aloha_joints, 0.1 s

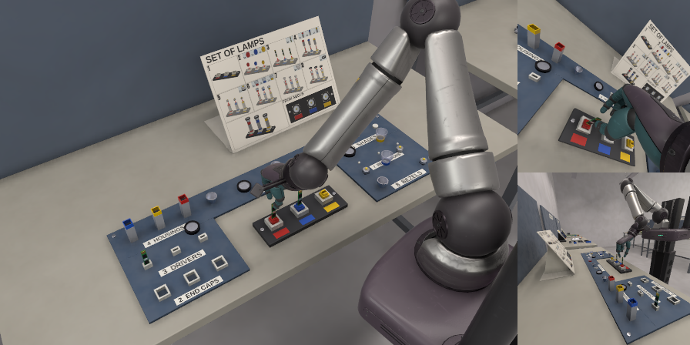R joints 33 53 51 127 -127 53 127, 488 50 97, 6 -1 -100, 96 -26 6, 8, tips 15 30 124, 15 63 125, 7 44 74, -10 40 66, -21 39 59. Torso joints 806. Camera -89 574 962, 55 -46 -70, -67 -75 -3
[0.576, 0.927, 0.898, 2.214, -2.225, 0.931, 2.209, 0.09, 0.015, 0.030, 0.124, 0.015, 0.063, 0.125, 0.007, 0.044, 0.074, -0.010, 0.040, 0.066, -0.021, 0.039, 0.059, 0.806]

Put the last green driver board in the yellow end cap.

[0.523, 0.862, 0.963, 2.169, -2.060, 0.930, 2.131, 0.09, 0.015, 0.030, 0.124, 0.015, 0.064, 0.125, 0.007, 0.043, 0.074, -0.010, 0.040, 0.066, -0.021, 0.040, 0.059, 0.807]
